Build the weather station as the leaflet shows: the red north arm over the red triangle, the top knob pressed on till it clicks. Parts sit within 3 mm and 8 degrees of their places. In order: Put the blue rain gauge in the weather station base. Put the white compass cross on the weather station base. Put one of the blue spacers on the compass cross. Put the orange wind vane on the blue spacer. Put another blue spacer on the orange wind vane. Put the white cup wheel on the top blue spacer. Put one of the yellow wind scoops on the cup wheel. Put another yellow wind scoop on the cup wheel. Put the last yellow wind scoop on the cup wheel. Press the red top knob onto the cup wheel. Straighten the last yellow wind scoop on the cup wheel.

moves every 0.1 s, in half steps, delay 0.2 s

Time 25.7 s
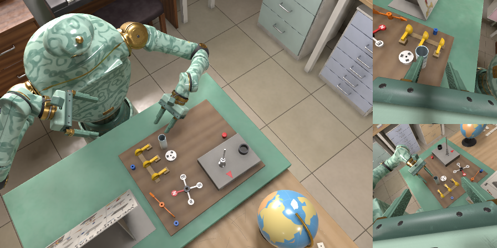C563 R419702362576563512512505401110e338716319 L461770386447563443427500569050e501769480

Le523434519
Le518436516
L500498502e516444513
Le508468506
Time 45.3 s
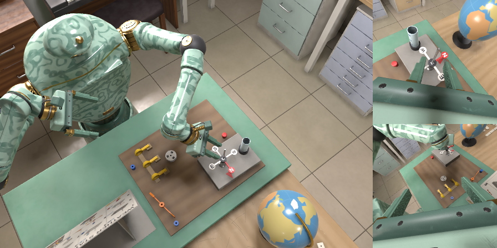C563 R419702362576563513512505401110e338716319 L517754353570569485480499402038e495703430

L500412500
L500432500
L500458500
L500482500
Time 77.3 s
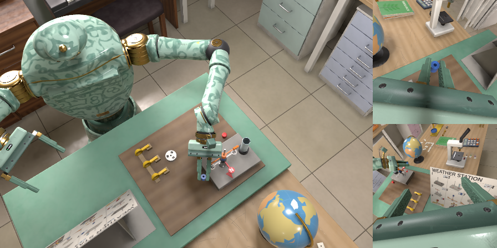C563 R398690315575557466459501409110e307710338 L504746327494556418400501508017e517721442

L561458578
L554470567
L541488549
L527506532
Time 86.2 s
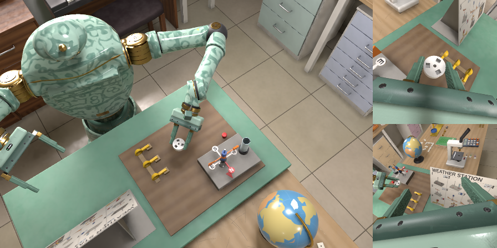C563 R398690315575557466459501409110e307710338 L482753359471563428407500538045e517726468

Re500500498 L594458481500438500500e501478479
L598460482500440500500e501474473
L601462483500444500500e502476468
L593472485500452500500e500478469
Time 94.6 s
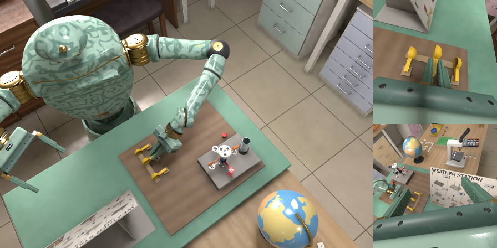C563 R398690315575557466459501409110e307711338 L453777357439563452440502580009e518726445

L578432481500466500500
L582444482500464500500e499486535
L584452481500462500500
L584456481500462500500
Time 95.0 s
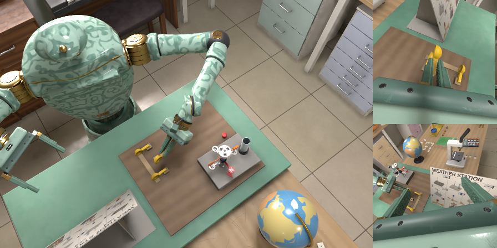C563 R398690315575557466459501409110e307711338 L465762354448563442426501567009e518723454

L582460482500462500500
L582460483500462498500
L582458483500462498500
L583458485500462498500
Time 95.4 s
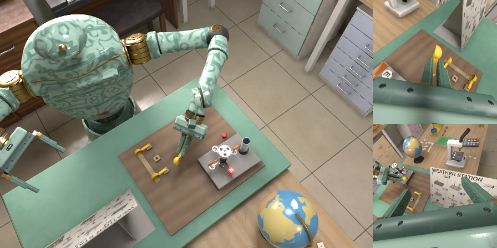C563 R398690315575557466459501409110e307710338 L485752350467563429409500542009e518721459

L587456484500462498500
L589456484500464498500
L593456483500466500500
L587464484500470500500e497480486
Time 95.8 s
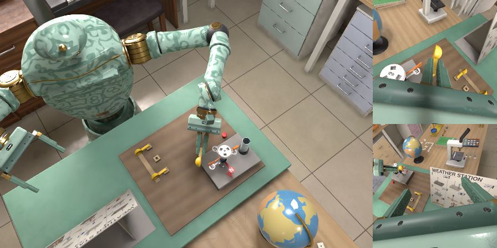C563 R398690315575557466459501409110e307710338 L502743347488562423401500516009e518720460

L573478488500478498500
L553492491500486498500
L532510494500490498500
L516518498
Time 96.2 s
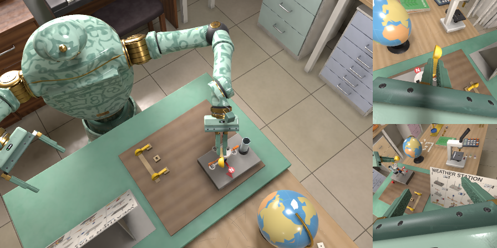C563 R398690315575557466459501409110e307710338 L518737344501562422400500499009e518716458

L504518501500498500500
L500512502
L498510500
hold
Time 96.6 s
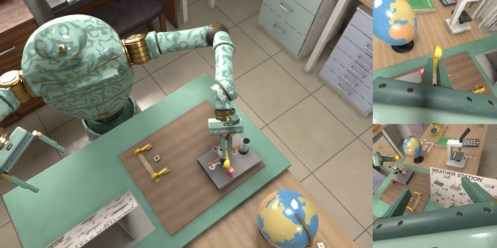C563 R398690315575557466459501409110e307710338 L523740343505563422400500494009e518717457

hold
hold
L499502502
L499504504498498500500
L500508506498496500500
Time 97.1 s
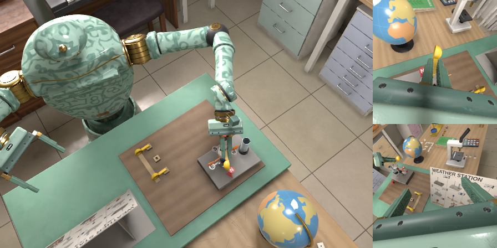C563 R398690315575557466459501409110e307710338 L522741343505563422400500494009e518717457

L501508504500498500500
L500510502
L500510500
L498510500
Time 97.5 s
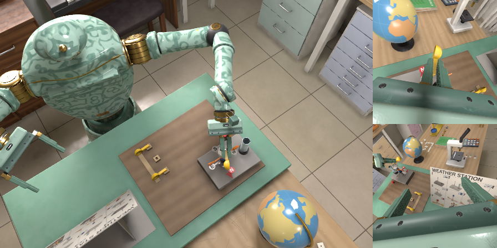C563 R398690315575557466459501409110e307710338 L523743344506562422400500492009e518718458

L499512502
L499512502
L499510502
hold
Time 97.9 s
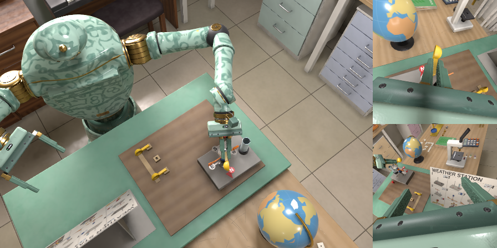C563 R398690315575557466459501409110e307710338 L522745344506562422400500492009e518719458

hold
hold
L500498502500500500513
hold
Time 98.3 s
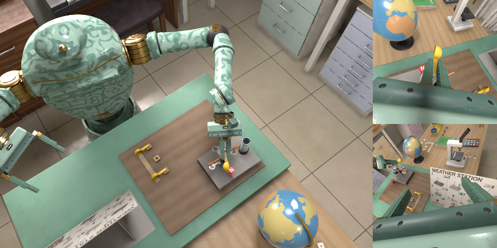C563 R398690315575557466459501409110e307710338 L522747344506562422400500493009e518720459

hold
hold
L498494507
L494480524
L481470540500504500500
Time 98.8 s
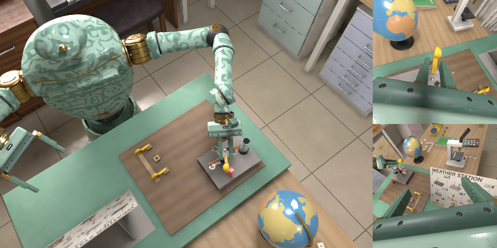C563 R398690315575557466459501409110e307710338 L523747344506562422400500493022e518720459

L445486536504514501500
L408510521508524500500
L390528505514538499500
L386536498516550498504e498480468
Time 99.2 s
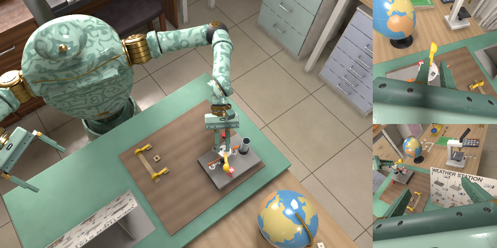C563 R398689315575557466459501409110e307710338 L518743350503563422400500496022e518721464

L388538497518556498500e499470455
L392536498517558496503e499472447
L397540499519558493500
L399546501518558491500
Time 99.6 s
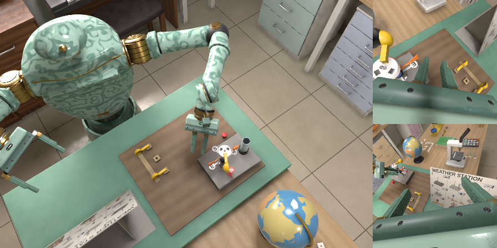C563 R398690315575557466459501409110e307710338 L495750350481571432404501528026e518718458

L407556501516556492500
L420566501512554491500
L451572502508542492500
L478568503507530494500
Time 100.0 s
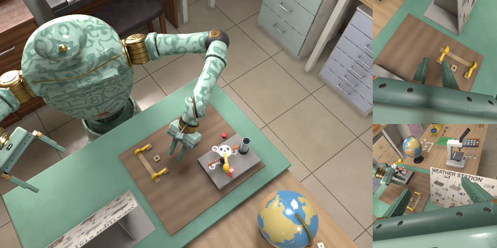C563 R398690315575557466459501409110e307710338 L474760350462580454423501564029e517714444

L492556502505518497500
L494538500501510498500
L493524498
L493514498
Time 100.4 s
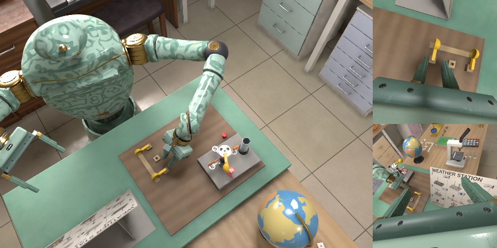C563 R398690315575557466459501409110e307710338 L467774350457584468440500580029e515716435

L496508499
hold
hold
L498500500
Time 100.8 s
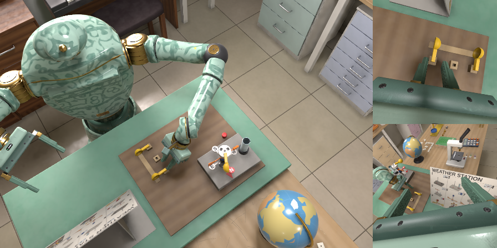C563 R398690315575557466459501409110e307710338 L466778349457584468442501581029e515718433

L492514494
L484530487e494504477
L480540484502498500500e490502468
L480538484e490506469
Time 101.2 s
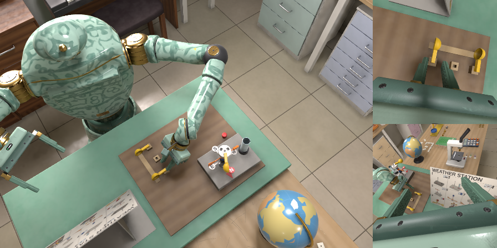C563 R398690315575557466459501409110e307710338 L465780348457584468442501581029e515718432

L483530490
L488522495
L495512495
L498504499
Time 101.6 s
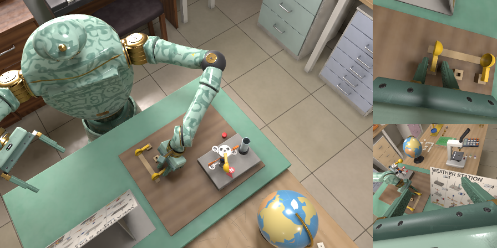C563 R398690315575557466459501409110e307710338 L461787345457585469441500581029e513719426

hold
hold
L500498500500500500471
hold
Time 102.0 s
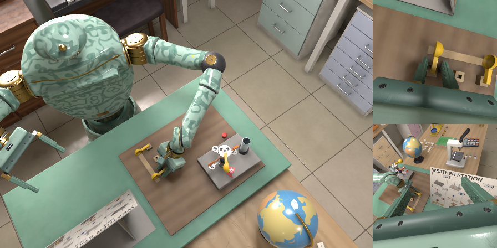C563 R398690315575557466459501409110e307710338 L461788345457585469441500581029e513720425

L499498502
hold
L499496502
L499482502
L500462502
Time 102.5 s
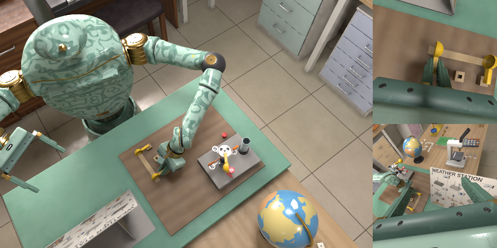C563 R398690315575557466459501409110e307710338 L461788345457585469441500581009e513720425

L502434501500498500500
L506414500500490498500
L512408499500470500500
L522416497500452500500
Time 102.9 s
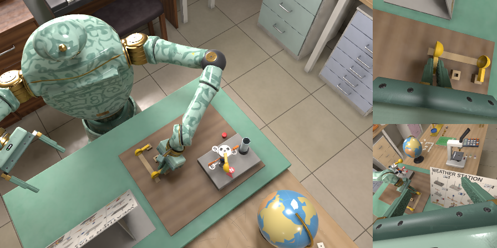C563 R398690315575557466459501409110e307710338 L461783345457585469441500581009e513717427

L528426497500442500500
L532434498500438500500e498460532
L537446499500438500500e494460524
L542452502500438500500
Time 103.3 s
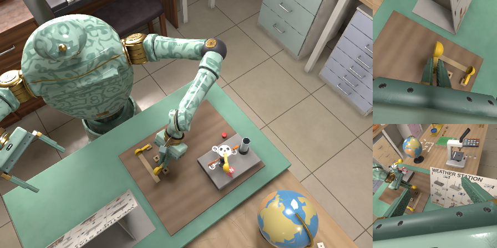C563 R398690315575557466459501409110e307710338 L465763344469585457419500559009e513709433

L546458503500438498500
L547462505500436498500
L547468505500438500500
L549472506500438500500e493486498
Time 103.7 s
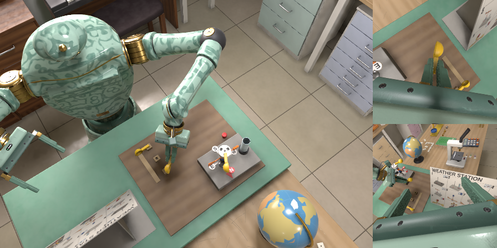C563 R398690315575557466459501409110e307710338 L474753345490584447402500518009e512702438

L551476508500436500500e492486492
L551478508500438498500e490486486
L549478508500438498500e491490482
L548480511500438500500
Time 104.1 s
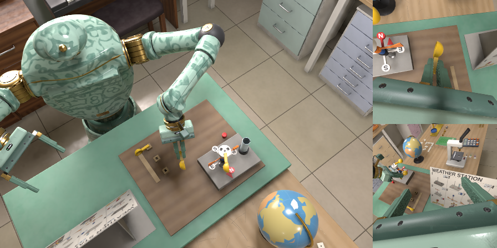C563 R398690315575557466459501409110e307710338 L483747346510584447402499479009e511699438

L550480510500436500500
L549478513502436500500
L549478513502436500500
L549478515502438500500
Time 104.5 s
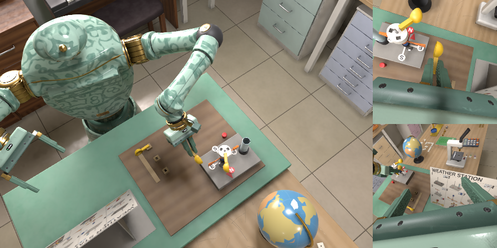C563 R398690315575557466459501409110e307710338 L495743348534584458425498434009e509696435

L549478515502438500500e483486471
L547476515500438500500e484492469
L547478515500438500500e480488468
L549478515502438500500
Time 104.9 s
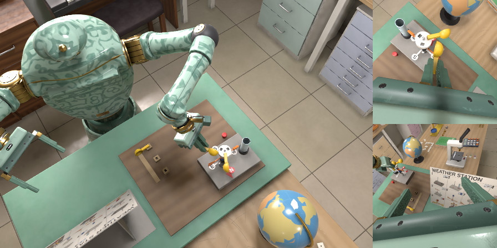C563 R398690315575557466459501409110e307710338 L505738350548585478461498408009e505692430

L551478516502438500500
L554480517500438500500
L555490515500442498500
L555502513500448500500
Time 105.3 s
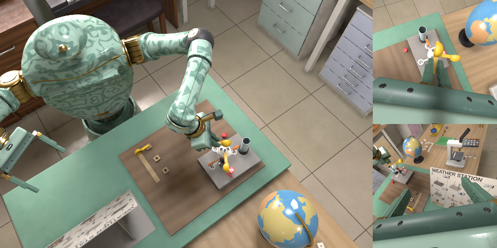C563 R398690315575557466459501409110e307710338 L515734353552585501506498400009e500689424

L542518510502456500500
L527530510500464500500
L514534507500474498500
L505530505500482498500
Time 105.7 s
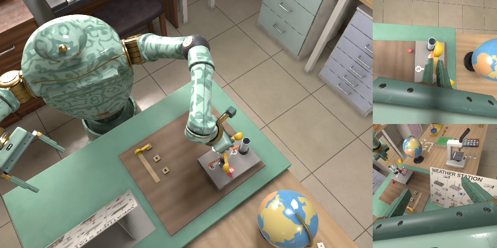C563 R398690315575557466459501409110e307710338 L526734356547586521543499410009e497690416

L500522502
L498516500
L499512502
L500510502
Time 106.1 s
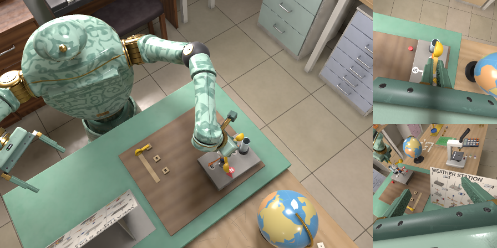C563 R398690315575557466459501409110e307710338 L528741356544585528555498417009e497694413

L500504500500500502500
hold
hold
hold
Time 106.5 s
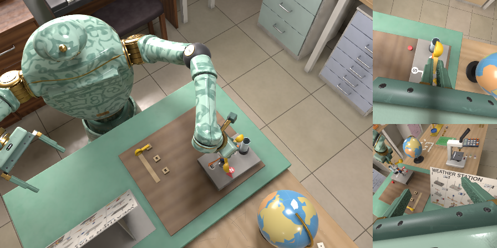C563 R398690315575557466459501409110e307710338 L528743356544586528556499417009e498695413

hold
L500502502
L500506500500498500500
L498508500
L498510500
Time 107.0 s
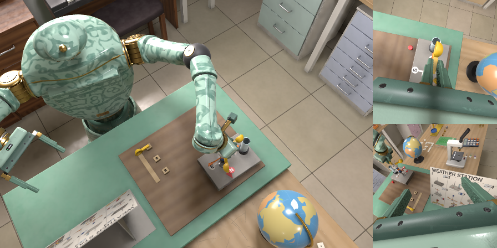C563 R398690315575557466459501409110e307710338 L528743356543586528556499417009e498695413

L499510502
L500510502
L500510502
L499512502
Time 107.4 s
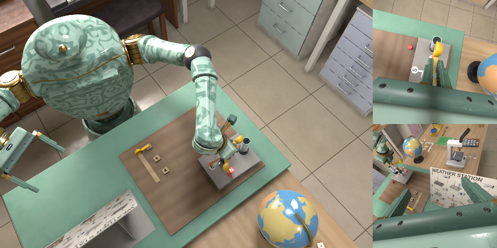C563 R398690315575557466459501409110e307710338 L528745356543586528556499417009e498696413

L499512502
hold
hold
hold
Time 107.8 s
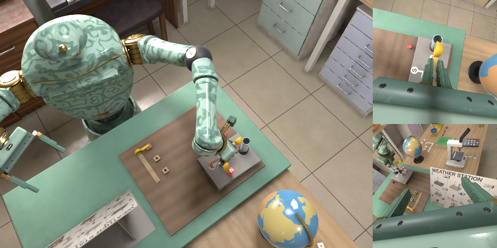C563 R398690315575557466459501409110e307710338 L528748356543586528556499417009e499697413

L500500500500500500513
hold
hold
L499498502
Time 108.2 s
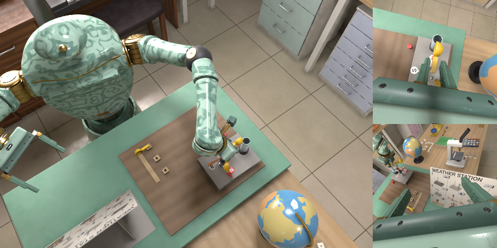C563 R398690315575557466459501409110e307710338 L528748356543586528556499417022e499698413

L496492501
L488476495
L481458488
L478440487
L483436490
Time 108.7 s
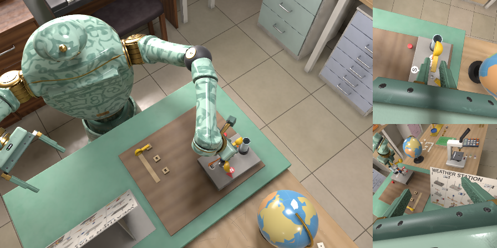C563 R398690315575557466459501409110e307710338 L527746356543586528556499417022e498697412

L490444494
L496462499
L498480500
hold
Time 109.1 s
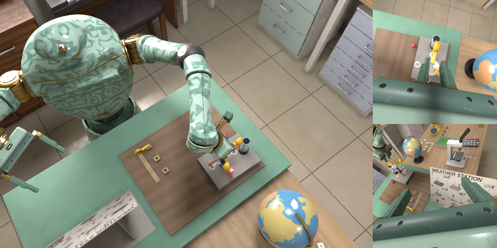C563 R398690315575557466459501409110e307710338 L524735354543586528556499417022e493691410

hold
hold
L500498502 B500499505
B500498517
B499497533
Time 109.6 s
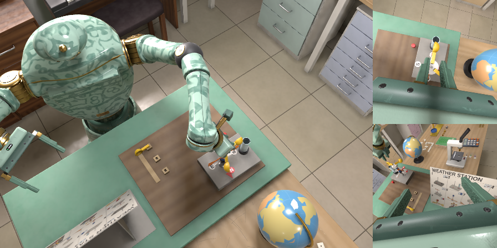C563 R398690315575557466459501409110e307710338 L523732353543586528556499417022e491690410

B499495548
B499494560
B499493568
B499492574
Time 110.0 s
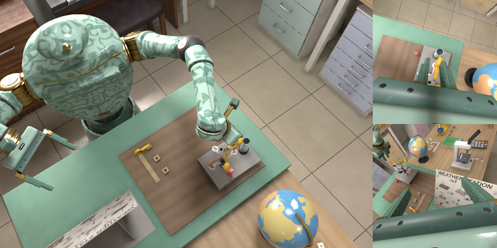C563 R409690317577557473467501406110e317710333 L531732367540586532563499422022e494690420

B499492574
B499492570
B499493562
B500495551
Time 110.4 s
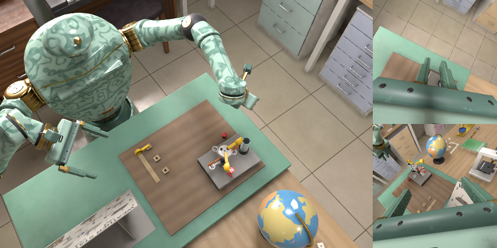C563 R434690327581557489487501401110e341710323 L543732400533586539578499437022e497690444

B500496537
B500498521
hold
hold
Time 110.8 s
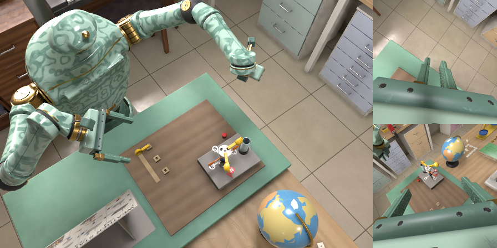C563 R452690337582557502502501400110e360710319 L548732425527586544586499449022e495690462

hold
hold
hold
R486520520500496500500 L502498524503516497500
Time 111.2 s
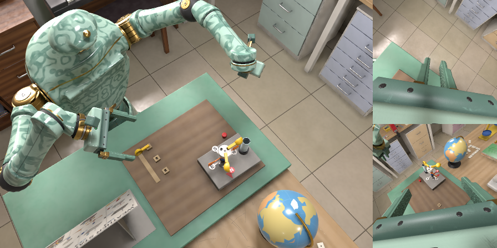C563 R453690338582557503503501400110e361710319 L549732428526586544587499450022e495690464

R473544542500494500500 L505498546507532496500
R464560561500490500500 L506496558507546494500e511500602
R457568568499484502500 L508494556508554492500e509508609
R457578568499480504500 L509496551508558490500e503514611
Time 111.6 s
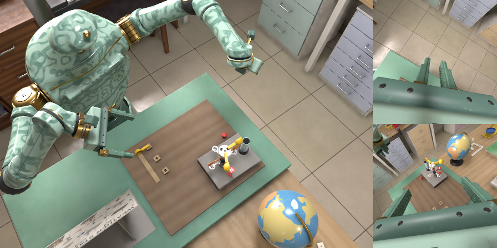C563 R450695343582557505506500400110e359714318 L550732433535584543578499438022e496688471

R457582566501480504483 L507496546508558490500e501528605
R460590564501478504500 L506498542507558488500e504550606
R465594556501476504460 L507496537505558486500e501560601
R474600544499476504500 L507496537505558486500e494572600
